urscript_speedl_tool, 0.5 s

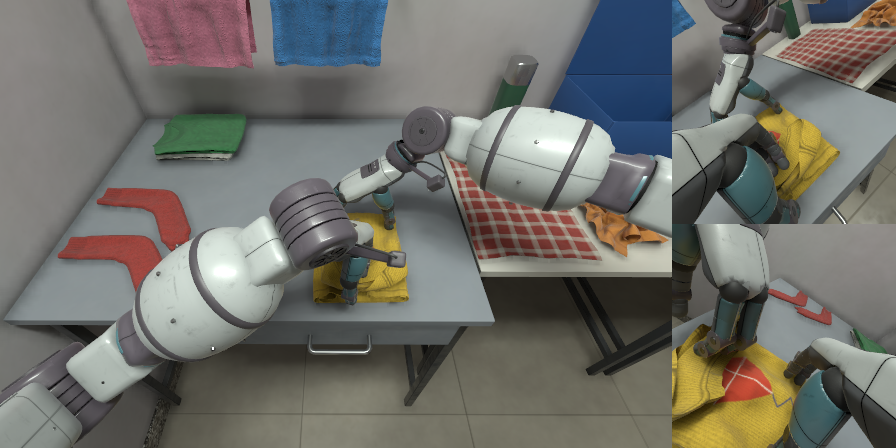R 52 546 484, 0 100 -1, -100 0 1, 110, tips 22 -7 153, 30 123 154, 6 123 154. L 35 518 316, 5 98 -17, -25 -16 -95, 45, tips 21 -25 153, 30 -91 154, 6 -90 155. Base. Head 0 49. Camera 1354, 0 75 66, 100 0 0

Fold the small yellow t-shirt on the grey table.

speedl(in_tool([-0.031, 0.000, -0.002, 0.00, 0.00, 0.00]), a=5) # right
rq_move(19) # right
set_thumb([-0.004, 0.000, 0.002]) # right
set_index([-0.002, 0.001, 0.002]) # right
set_middle([0.000, 0.000, 0.000]) # right
speedl(in_tool([0.000, 0.000, 0.000, 0.00, 0.00, 0.00]), a=5) # left
rq_move(160) # left
set_thumb([0.000, 0.000, 0.000]) # left
set_index([0.000, 0.000, 0.000]) # left
set_middle([0.000, 0.000, 0.000]) # left
set_base([0.000, 0.000, 0.000])
set_head([0.00, 0.00])
